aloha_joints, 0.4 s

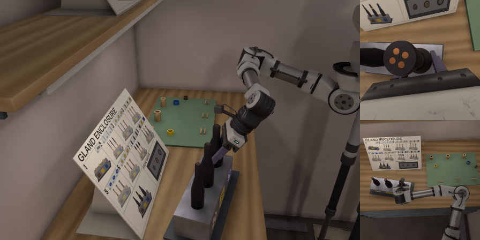R joints 18 103 -86 121 -112 89 94, 665 304 116, 57 10 -82, 17 -99 0, 51. Torso joints 626. Base. Camera 563 1127 708, 22 -84 -49, -97 -24 -1
[0.320, 1.797, -1.497, 2.109, -1.951, 1.553, 1.644, 0.47, 0.626, 0.000, 0.000, 0.000]

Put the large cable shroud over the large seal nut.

[0.320, 1.796, -1.499, 2.109, -1.954, 1.552, 1.645, 0.60, 0.626, 0.000, 0.000, 0.000]
